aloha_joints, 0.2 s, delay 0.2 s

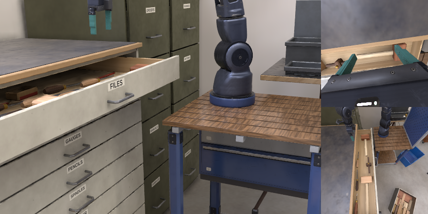R joints -42 5 3 110 -6 64 41, 555 300 1189, 7 -5 -100, 10 -99 6, 110. Camera -384 1650 1328, 44 -86 -27, -89 -45 -2
[-0.728, 0.085, 0.050, 1.929, -0.099, 1.122, 0.718, 1.00]

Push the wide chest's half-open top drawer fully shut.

[-0.875, 0.074, 0.167, 1.988, -0.352, 1.122, 0.830, 0.48]
